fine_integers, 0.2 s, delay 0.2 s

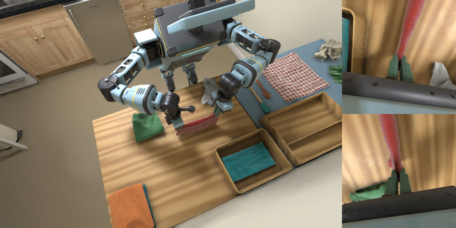R 536 -254 939, 13 12 -98, 99 -2 13, 6. L 544 -42 939, 12 -16 -98, -99 -3 -12, 6. Base. Camera 847 -376 1704, -45 13 -88, 36 93 -5
53616,-25429,93850,22204,21993,2756,571,54374,-4229,93909,22170,-21636,3096,557,0,0,0

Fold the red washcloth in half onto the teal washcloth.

55952,-20856,99121,21511,21142,4108,713,56372,345,99189,22835,-22033,4580,691,-8,-2,-1
